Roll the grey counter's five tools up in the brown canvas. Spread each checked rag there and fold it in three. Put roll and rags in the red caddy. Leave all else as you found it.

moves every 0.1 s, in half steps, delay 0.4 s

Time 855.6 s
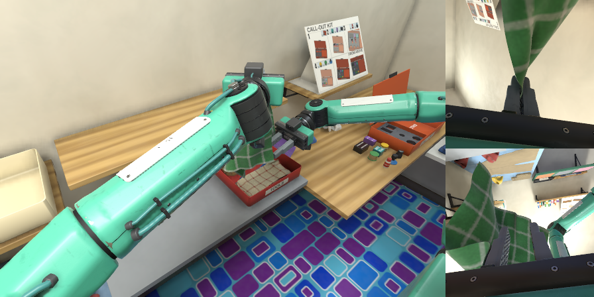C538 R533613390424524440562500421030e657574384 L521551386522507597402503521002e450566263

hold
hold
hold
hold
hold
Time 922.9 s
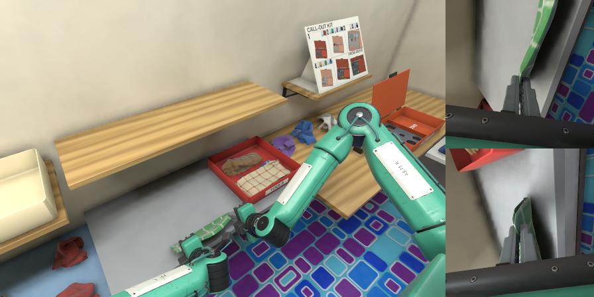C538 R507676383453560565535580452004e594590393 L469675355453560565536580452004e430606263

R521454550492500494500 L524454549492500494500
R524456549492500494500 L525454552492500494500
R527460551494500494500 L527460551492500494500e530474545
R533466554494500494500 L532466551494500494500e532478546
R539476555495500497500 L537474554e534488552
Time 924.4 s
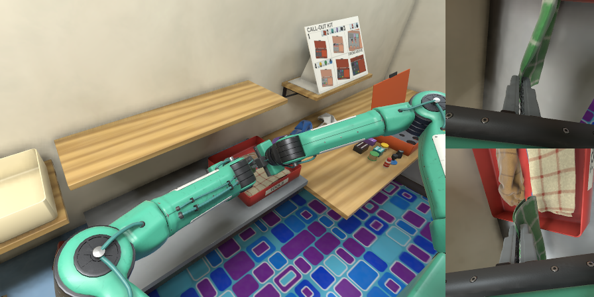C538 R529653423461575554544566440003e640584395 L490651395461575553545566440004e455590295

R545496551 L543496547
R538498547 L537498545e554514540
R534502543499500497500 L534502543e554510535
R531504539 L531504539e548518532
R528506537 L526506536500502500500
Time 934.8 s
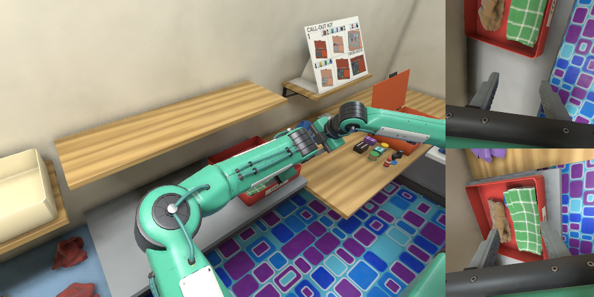C538 R580641429469585543550553432059e686605381 L529639391469585543550553432060e474584308

R522490467503500504500 L468490429503498504500
R518494474504500502500 L474490439
R512496481 L479492450e477490467
R507496488 L486496467500500500500
R504496493 L492498480
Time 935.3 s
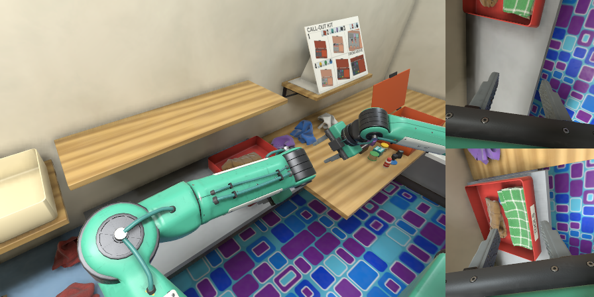C538 R587638419466582545548557433059e695612375 L520637371467582546549557434060e461580295

hold
hold
hold
hold
hold
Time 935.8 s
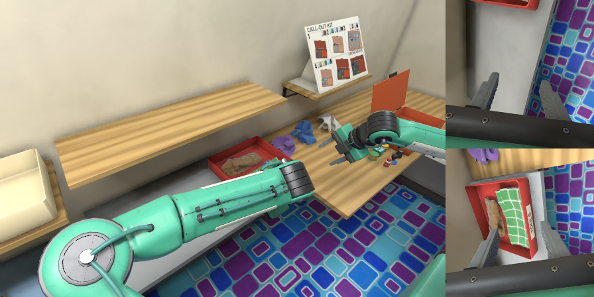C538 R590638417466582546548557434059e697614373 L517636364466582546548557434060e457578290

hold
L499498497
hold
hold
hold
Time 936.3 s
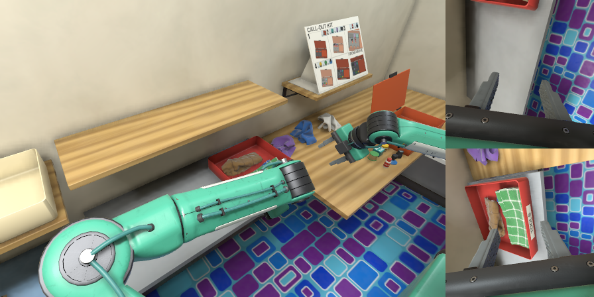C538 R590638417466582546548557434059e697614373 L517636364466582546549557434060e457578290

hold
hold
hold
hold
hold
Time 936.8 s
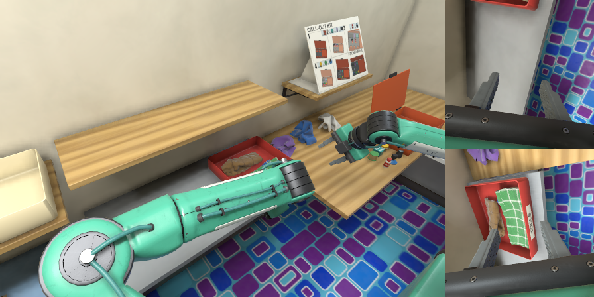C538 R590638417466582546548557434059e697614373 L517636364466582546549557434060e457578290

done
